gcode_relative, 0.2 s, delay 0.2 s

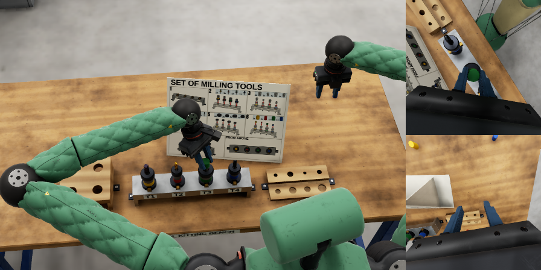R 721 -203 1052, 0 0 -100, 8 -100 0, 47. L 505 218 994, -27 -26 -93, -71 71 0, 25. Base. Camera -387 272 2426, 57 -3 -82, -5 -100 0

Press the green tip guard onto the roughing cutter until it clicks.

T1 G91 G1 X-0.5 Y-0.2 Z0.3
T2 G91 G1 X-0.4 Y-0.4 Z-4.5 A0.0 B0.0 C0.0 S0.0
